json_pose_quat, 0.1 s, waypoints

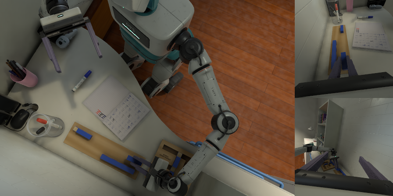R 396 22 433, 39 92 -9, 92 -39 7, 128. L 529 385 68, 23 -67 -71, -94 -33 0, 21. Base. Camera 429 350 1104, -14 -12 -98, -69 72 1
{"right": {"position": [0.396, 0.022, 0.433], "rotation": [0.353, -0.602, -0.426, -0.576], "gripper": 0.128}, "left": {"position": [0.529, 0.385, 0.068], "rotation": [0.222, 0.754, -0.534, 0.311], "gripper": 0.021}, "base": [0.000, 0.000, 0.000]}

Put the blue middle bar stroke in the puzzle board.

{"left": {"position": [0.525, 0.390, 0.070], "rotation": [0.201, 0.788, -0.481, 0.328], "gripper": 0.000}, "base": [-0.001, 0.000, 0.000]}
